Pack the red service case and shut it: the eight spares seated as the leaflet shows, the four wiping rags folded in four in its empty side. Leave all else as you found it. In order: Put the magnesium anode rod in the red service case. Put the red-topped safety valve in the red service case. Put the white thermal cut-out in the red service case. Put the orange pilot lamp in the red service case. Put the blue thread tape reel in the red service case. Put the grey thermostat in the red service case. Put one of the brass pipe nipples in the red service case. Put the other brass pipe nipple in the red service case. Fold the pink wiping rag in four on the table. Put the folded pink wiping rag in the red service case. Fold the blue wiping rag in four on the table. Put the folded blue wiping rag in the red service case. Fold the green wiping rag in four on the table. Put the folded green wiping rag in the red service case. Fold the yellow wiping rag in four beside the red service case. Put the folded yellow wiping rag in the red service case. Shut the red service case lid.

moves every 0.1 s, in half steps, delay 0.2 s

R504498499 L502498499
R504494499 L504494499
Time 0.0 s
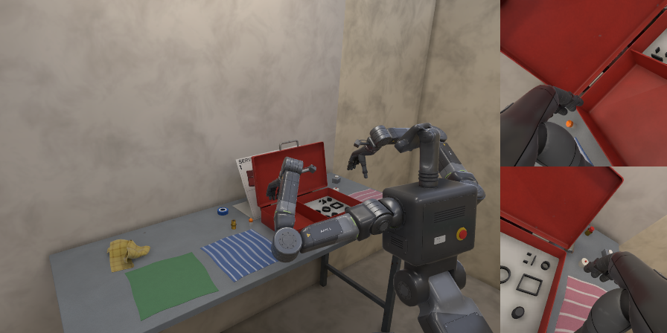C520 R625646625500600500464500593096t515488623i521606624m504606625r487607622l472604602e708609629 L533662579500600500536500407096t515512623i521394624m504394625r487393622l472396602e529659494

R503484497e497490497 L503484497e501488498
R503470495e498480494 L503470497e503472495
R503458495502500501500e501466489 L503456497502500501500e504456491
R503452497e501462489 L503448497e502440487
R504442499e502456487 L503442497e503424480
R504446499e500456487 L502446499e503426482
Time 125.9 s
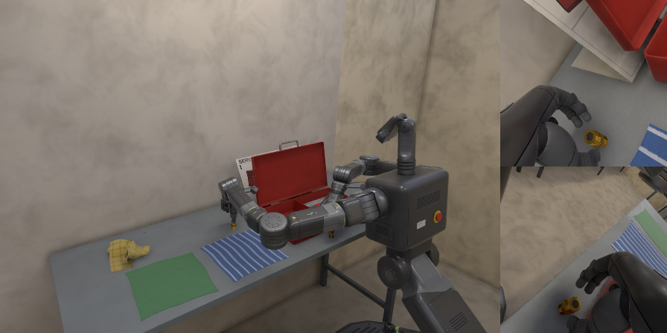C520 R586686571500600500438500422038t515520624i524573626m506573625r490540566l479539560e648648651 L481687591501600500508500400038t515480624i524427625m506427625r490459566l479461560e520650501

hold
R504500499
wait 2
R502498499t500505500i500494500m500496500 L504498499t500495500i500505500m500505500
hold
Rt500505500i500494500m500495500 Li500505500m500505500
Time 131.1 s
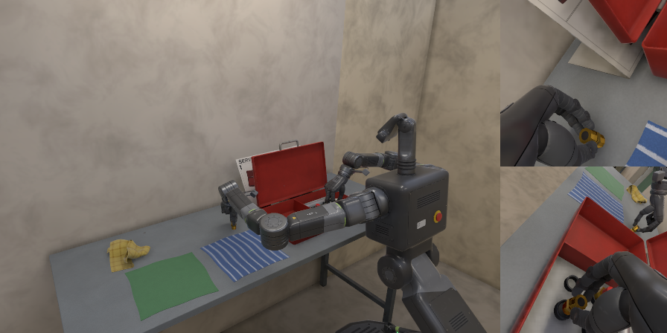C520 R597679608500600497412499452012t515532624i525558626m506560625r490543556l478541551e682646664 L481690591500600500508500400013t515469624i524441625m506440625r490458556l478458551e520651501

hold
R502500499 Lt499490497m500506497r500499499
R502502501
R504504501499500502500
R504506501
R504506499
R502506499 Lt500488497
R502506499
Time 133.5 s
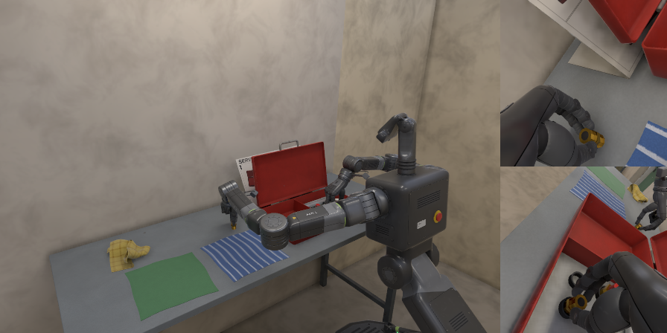C520 R598684608499600496412497452012t515532624i525558626m506560625r490543556l478541551e683650664 L481690591500600500508500400013t515469624i524441625m506440625r490457556l478458551e520651501

Rt500501500i500499500m500499500
Rt500499500i500501500m500501500
Rt500499500i500502500m500502500
Rt500498500i500502500m500503500
Rt500498500i500503500m500503500
Rt500494499i500509499m500507500r500500503l500500502
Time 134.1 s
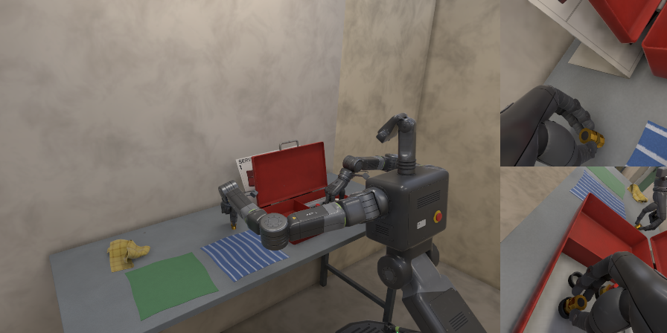C520 R597684608499600496412497452016t515529625i525559626m506561625r490543556l478541551e683650664 L481690591500600500508500400013t515469624i524441625m506440625r490457556l478458551e520651501

Rt500496499i499508499m500505500r500499503l500499503
Rt500498500r500498507l501498506
Rr500499504
Rm500501500l500500503
Rr500500502l500500502
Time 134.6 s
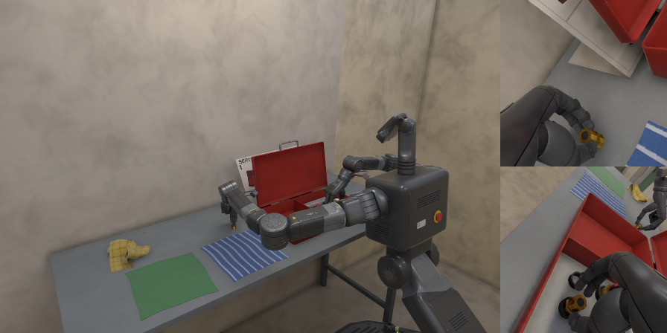C520 R597684608499600496412497452029t514524624i524569625m506568625r490541561l478540556e683650664 L481690591500600500508500400013t515469624i524441625m506440625r490457556l478458551e520651501

hold
Rr500500502l501499502
Rr500500502
R502496501 L502494499
R502484501 L502476499
R502468501r500499501 L504456499
R504452499 L512436497
R506444498 L521426494
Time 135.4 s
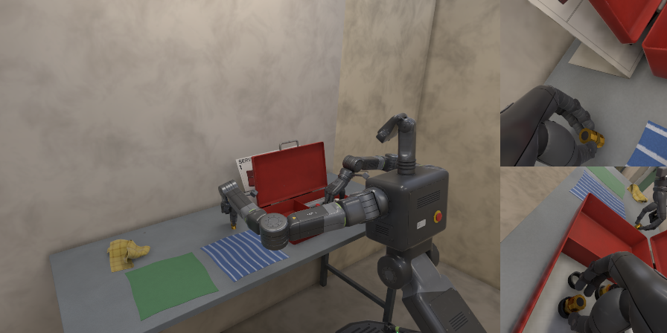C520 R597684608499600496412497452029t515525625i524569625m506569625r490541565l479539559e683649664 L481690591501600500508500400013t515469624i524441625m506440625r490457556l478458551e520650501

R509446504500502500500 L536426489
R516450512500506500500 L550432485
R525460522502514499500 L562444484500502500500
R533468528502522499500 L568454484
R537476533502526499500 L577472486500504500500
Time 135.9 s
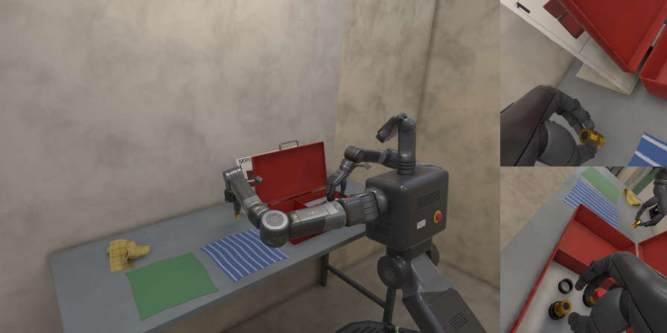C520 R599671609499600496411497454029t515525625i524569625m506569625r490540566l479539559e684643664 L487673589500600500508500400013t515469624i524441625m506440625r490457556l478458551e520647499

R537478535504526499500 L582484489500504500500
R540478536504524499500 L587494491500506500500
R540478536504524499500 L587496491500506500500
R542482538502522499500e555482495 L587496491
R543484540502522499500 L588496489499504498500
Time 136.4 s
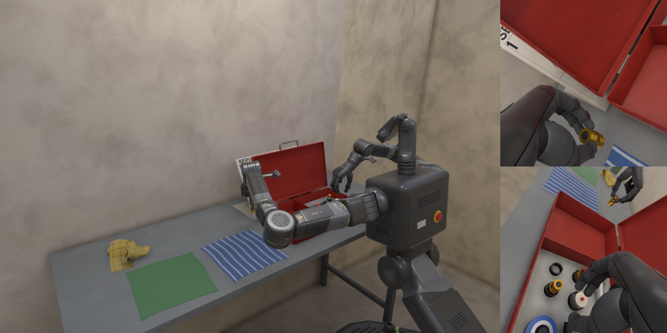C520 R607665617499600499404499472029t515525625i524569625m506569625r490540566l479539559e695638665 L505667586500600500504500400013t515469624i524441625m506440625r490457556l478458551e523643491

R543486542500520500500 L586494489499506498500
R543486542500520500500 L587496491499506498500
R543488542500520500500 L586496494500506500500
R544488543500520500500 L586496494500506500500
R544488543500520500500 L586496502
